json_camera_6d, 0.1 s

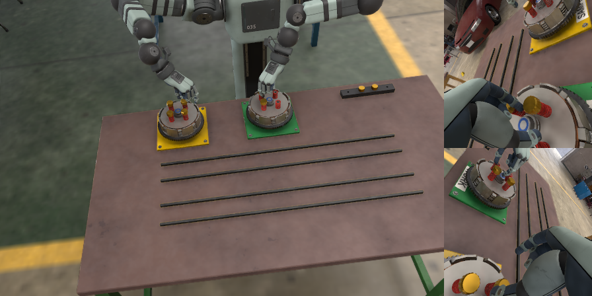R -119 -170 1302, 9 62 78, 91 28 -32, 35, tips 12 6 105, 12 72 106, 5 36 62, -9 34 55. L 159 -202 1345, 9 62 78, 65 -63 42, 20, tips 13 -16 104, 13 -61 105, 5 -37 62, -8 -34 55. Base. Camera 1052, -9 -62 -78
{"right": {"position": [-0.119, -0.170, 1.302], "rotation": [0.412, -0.736, 0.537, 0.907, 0.276, -0.318], "gripper": 0.035, "thumb": [0.012, 0.006, 0.105], "index": [0.012, 0.072, 0.106], "middle": [0.005, 0.036, 0.062], "ring": [-0.009, 0.034, 0.055]}, "left": {"position": [0.159, -0.202, 1.345], "rotation": [-0.751, -0.472, 0.463, 0.654, -0.628, 0.421], "gripper": 0.020, "thumb": [0.013, -0.016, 0.104], "index": [0.013, -0.061, 0.105], "middle": [0.005, -0.037, 0.062], "ring": [-0.008, -0.034, 0.055]}, "base": [0.000, 0.000, 0.000]}

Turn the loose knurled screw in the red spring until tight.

{"right": {"position": [-0.119, -0.170, 1.302], "rotation": [0.412, -0.736, 0.537, 0.907, 0.275, -0.318], "gripper": 0.036, "thumb": [0.012, 0.006, 0.105], "index": [0.012, 0.072, 0.106], "middle": [0.005, 0.036, 0.061], "ring": [-0.009, 0.034, 0.054]}, "left": {"position": [0.141, -0.220, 1.361], "rotation": [-0.749, -0.471, 0.467, 0.656, -0.627, 0.420], "gripper": 0.018, "thumb": [0.012, -0.018, 0.105], "index": [0.013, -0.061, 0.105], "middle": [0.005, -0.036, 0.062], "ring": [-0.008, -0.034, 0.056]}, "base": [0.000, 0.000, 0.000]}
